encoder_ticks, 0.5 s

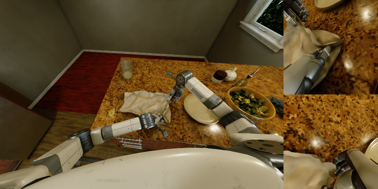R joints 28 44 -32 94 52 -96 77, 491 -286 992, -37 50 -79, 51 -60 -62, 37, tips 15 21 124, 21 73 125, 4 72 126, -12 73 122, -28 74 109. L joints 33 8 -82 102 18 -77 39, 331 -125 928, -12 13 -98, -67 72 18, 29, tips 56 -104 74, 27 -144 97, 5 -153 101, -18 -147 95, -40 -123 85. Torso joints 895. Base. Head -9 53. Camera 123 -12 1598, 59 -9 -80, -16 -99 0
2371,2549,1684,3121,2645,956,2927,37,15,21,124,21,73,125,4,72,126,-12,73,122,-28,74,109,2424,2138,1121,3205,2248,1174,2489,29,56,-104,74,27,-144,97,5,-153,101,-18,-147,95,-40,-123,85,895,0,0,2048,1945,2652

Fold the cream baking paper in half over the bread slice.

2387,2555,1691,3117,2657,940,2918,36,15,21,124,21,73,125,4,73,126,-12,73,122,-28,75,109,2425,2135,1121,3200,2255,1170,2487,28,56,-104,74,27,-144,97,5,-150,105,-18,-146,95,-39,-123,85,894,0,0,2048,1943,2652
